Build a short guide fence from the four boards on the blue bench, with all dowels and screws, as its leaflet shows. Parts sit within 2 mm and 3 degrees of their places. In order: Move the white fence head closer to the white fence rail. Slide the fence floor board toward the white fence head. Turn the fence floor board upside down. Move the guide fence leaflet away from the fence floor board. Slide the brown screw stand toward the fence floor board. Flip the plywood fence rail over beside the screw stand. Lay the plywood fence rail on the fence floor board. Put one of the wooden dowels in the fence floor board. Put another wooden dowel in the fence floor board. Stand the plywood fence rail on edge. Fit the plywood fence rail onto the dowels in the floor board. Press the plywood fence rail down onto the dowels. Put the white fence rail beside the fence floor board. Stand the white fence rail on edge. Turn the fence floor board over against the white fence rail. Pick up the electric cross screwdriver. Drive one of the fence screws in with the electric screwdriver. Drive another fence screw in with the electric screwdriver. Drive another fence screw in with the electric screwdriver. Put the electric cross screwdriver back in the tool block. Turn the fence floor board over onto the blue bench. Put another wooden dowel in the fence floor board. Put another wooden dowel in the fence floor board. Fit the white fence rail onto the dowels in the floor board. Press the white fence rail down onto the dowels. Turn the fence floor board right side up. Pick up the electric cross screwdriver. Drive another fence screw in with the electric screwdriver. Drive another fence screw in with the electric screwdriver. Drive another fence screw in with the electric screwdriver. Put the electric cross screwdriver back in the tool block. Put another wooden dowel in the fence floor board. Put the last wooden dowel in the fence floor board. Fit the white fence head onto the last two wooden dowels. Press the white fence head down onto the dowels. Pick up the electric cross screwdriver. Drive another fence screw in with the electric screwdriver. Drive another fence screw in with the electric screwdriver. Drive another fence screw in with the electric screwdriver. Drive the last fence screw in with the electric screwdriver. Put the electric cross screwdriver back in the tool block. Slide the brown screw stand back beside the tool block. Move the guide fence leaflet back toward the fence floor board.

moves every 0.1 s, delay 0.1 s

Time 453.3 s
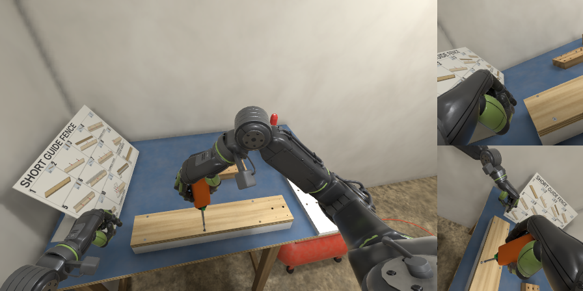C539 R487603326498600502400498500033t496520621i520564624m505571624r487579621l472568609e572600319 L427635327526583549516546413000t521456580i517452624m506456575r490460566l478462559e407623209

R500503498
R500503499
R500503499
R500504499
R500503499
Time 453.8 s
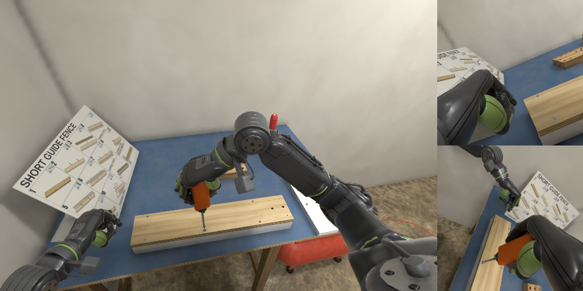C539 R487605326498600502400498500033t497520622i520565624m504571625r487579622l472568609e573601318 L427635327526583549516546413000t521456580i517452624m506456575r490460566l478462559e407623209

R500503499
R500504499
R500498499
hold
hold
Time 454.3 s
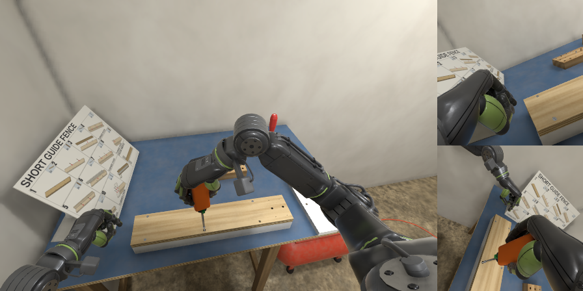C539 R487606326498600503400498500033t496520622i520565624m504571625r487579622l472568609e572601318 L427635328526583549516546413000t521456580i517452624m506456575r490460566l478462559e406623210

hold
R501498498
hold
R500499499
R500502499t514548481i501478491
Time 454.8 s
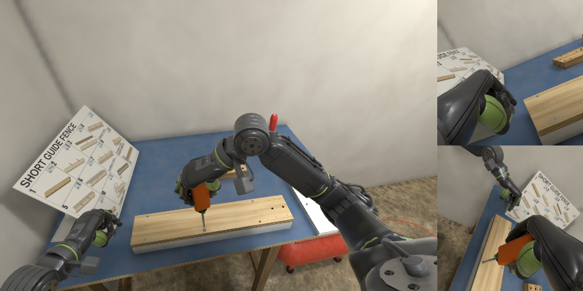C539 R487606326498600502400498500033t496520622i520565624m504571625r487579622l472568609e573601318 L427635327526583549516546413000t521456580i517452624m506456575r490460566l478462559e407623209

R500505498
R501507498
R501509499i497482493r500493499
R501510500i496488495
R501511500
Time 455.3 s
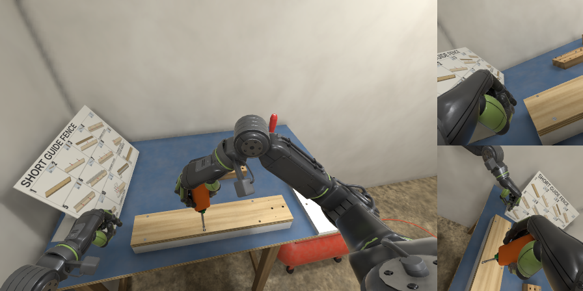C539 R487607326497600504400497500030t494520621i524559623m504571624r487579622l472568609e573601318 L427635328526583549516546413000t521456580i517452624m506456575r490460566l478462559e406623210

R501511500t525550480i497485494m500486496r501493499
R501512500
hold
hold
hold
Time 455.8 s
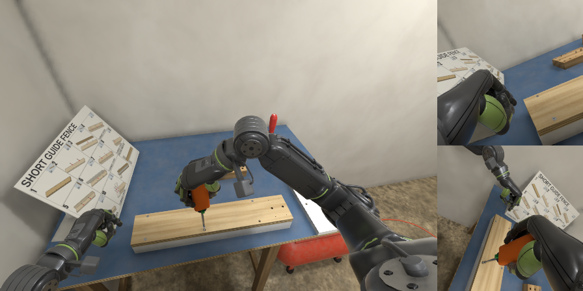C539 R487607326497600504400497499032t497520622i523562623m503571624r487578621l472568609e573602318 L427635328526583549516546413000t521456580i517452624m506456575r490460566l478462559e406623210

R501512501
hold
R501512500
hold
hold
